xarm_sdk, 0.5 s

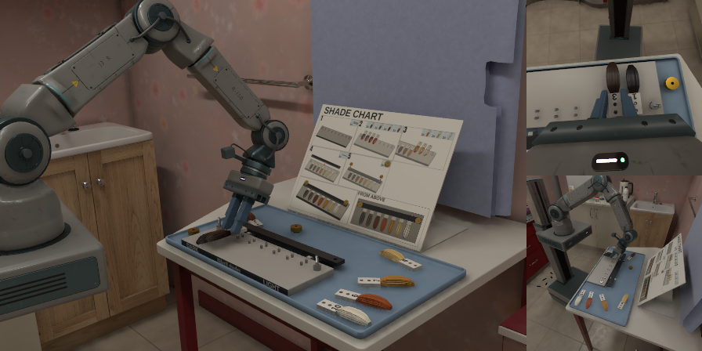R 490 24 57, -55 -8 -83, -16 99 1, 23. Base. Camera -50 -1037 510, 49 83 -27, 85 -52 -5
arm.set_servo_cartesian([490.2, 24.0, 57.5, 179.4, -33.6, -170.7])
arm.set_gripper_position(177)
base.move(0.0, 0.0, 0.0)

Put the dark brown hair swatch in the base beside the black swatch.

arm.set_servo_cartesian([492.1, 23.7, 50.0, 179.4, -33.6, -171.1])
arm.set_gripper_position(100)
base.move(0.1, 0.0, 0.0)
